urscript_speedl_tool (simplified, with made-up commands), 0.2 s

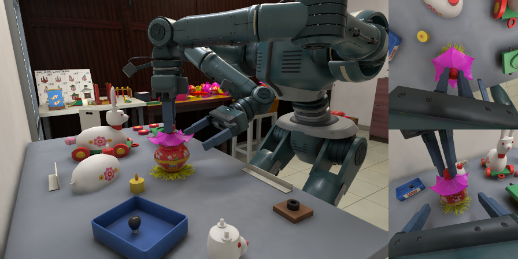R 4 187 618, -85 38 -36, -39 -1 92, 110. L -62 146 590, -1 100 0, 13 0 99, 19. Base. Camera 262, -1 26 97, 100 3 0

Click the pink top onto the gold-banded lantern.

right: speedl(in_tool([0.000, 0.000, 0.000, 0.00, 0.00, 0.00]), a=5)
right: rq_move(0)
left: speedl(in_tool([0.000, -0.001, -0.058, 0.00, 0.00, 0.00]), a=5)
left: rq_move(255)
set_base([0.000, 0.000, 0.00])
